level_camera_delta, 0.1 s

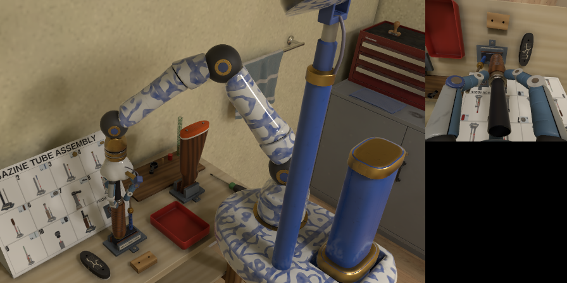R -216 907 1065, 0 100 0, -94 0 -33, 33, tips 0 -23 147, 22 12 147, -21 12 147. Base. Camera 1095, 4 54 84, 100 -7 0

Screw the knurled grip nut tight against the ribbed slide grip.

R501500499500543500484t500501499i497499500m502499499 B500500500
